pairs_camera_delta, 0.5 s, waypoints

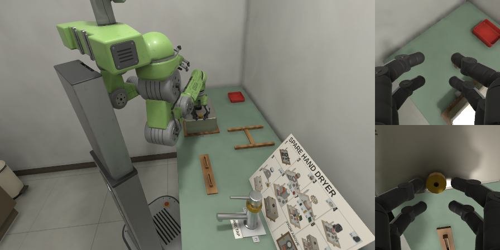R 80 -51 1232, 8 81 58, 99 -3 -11, 35, tips 18 -25 146, 18 25 146, -18 23 146, -18 -24 146. L -21 -411 1428, 49 23 84, 78 30 -54, 34, tips 19 25 146, 18 -25 146, -18 -25 146, -18 25 147. Base. Camera 807, -8 -81 -58

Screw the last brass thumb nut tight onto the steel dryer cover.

R: position x=+17 y=-8 z=+8 rotation rx=-5.8 ry=-56.1 rz=-39.3 grip=-1 thumb thumb_x=+0 thumb_y=+0 thumb_z=+0 index index_x=+0 index_y=+1 index_z=+0 middle middle_x=+0 middle_y=+2 middle_z=+1 ring ring_x=+0 ring_y=+0 ring_z=+0 | L: position x=+0 y=+0 z=+0 rotation rx=+0.1 ry=+0.0 rz=+0.0 grip=+1 index index_x=+0 index_y=+0 index_z=+0 middle middle_x=+0 middle_y=+0 middle_z=+0 ring ring_x=+0 ring_y=+1 ring_z=+0 | base forward=+0 left=+0 turn_left=+0.0
